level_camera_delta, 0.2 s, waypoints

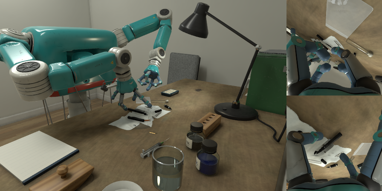R -55 276 739, 15 96 25, 49 -29 82, 49, tips 0 -37 118, 96 0 108, 0 26 111, -96 0 108. L 21 248 886, -25 72 -64, 27 69 67, 6, tips 0 0 123, 20 0 91, 0 -19 91, -19 0 91. Camera 315, 0 31 95, 100 1 0

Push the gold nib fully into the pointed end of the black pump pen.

R501500500500500500481t500511493i500500500m500490500r500500500 L500500500500500500501t500500500i500500500m500499500r500500500
